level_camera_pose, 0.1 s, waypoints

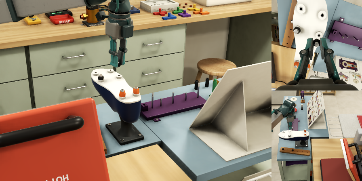R -52 462 1157, -5 100 4, 72 1 69, 15. Base. Camera 667, 0 44 90, 100 -1 0
R487615539495600504572501569015 B500500500

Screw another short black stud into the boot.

R488618541495600504559500581000
